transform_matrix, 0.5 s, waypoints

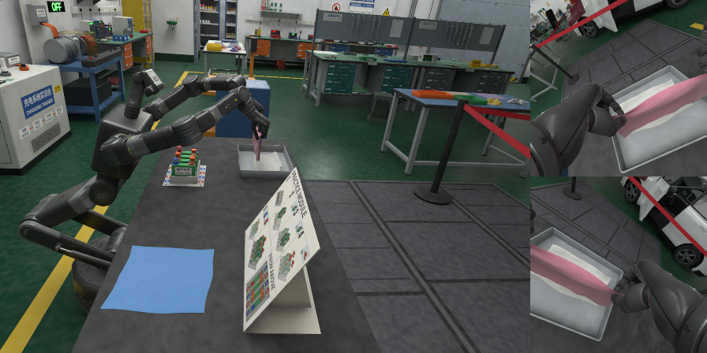R 687 -63 987, 0 8 -100, 100 0 0, 0, tips 15 37 124, 17 52 123, 7 45 62, -10 43 56, -22 42 51. L 686 133 988, 0 -23 -97, -100 1 0, 0, tips 16 -39 123, 17 -53 123, 7 -45 63, -10 -43 56, -22 -42 51. Base. Camera 533 -1546 1513, 12 89 -44, 99 -9 8
right matrix: 0.002 1.000 -0.004 0.687 0.997 -0.002 0.083 -0.063 0.083 -0.004 -0.997 0.987; gripper: 0.000; thumb: 0.015 0.037 0.124; index: 0.017 0.052 0.123; middle: 0.007 0.045 0.062; ring: -0.010 0.043 0.056; little: -0.022 0.042 0.051
left matrix: -0.005 -1.000 0.000 0.686 -0.974 0.005 -0.228 0.133 0.228 -0.001 -0.974 0.988; gripper: 0.000; thumb: 0.016 -0.039 0.123; index: 0.017 -0.053 0.123; middle: 0.007 -0.045 0.063; ring: -0.010 -0.043 0.056; little: -0.022 -0.042 0.051
base: 0.000 0.000 0.000

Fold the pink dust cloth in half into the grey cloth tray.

right matrix: 0.008 1.000 -0.001 0.668 0.997 -0.008 0.081 -0.059 0.081 -0.002 -0.997 0.965; thumb: 0.020 0.072 0.105; index: 0.022 0.024 0.107; middle: 0.007 0.045 0.063; ring: -0.010 0.043 0.055; little: -0.021 0.041 0.052
left matrix: -0.011 -1.000 0.001 0.666 -0.974 0.011 -0.225 0.137 0.225 -0.004 -0.974 0.967; thumb: 0.020 -0.072 0.105; index: 0.022 -0.025 0.106; ring: -0.010 -0.043 0.055; little: -0.021 -0.042 0.051
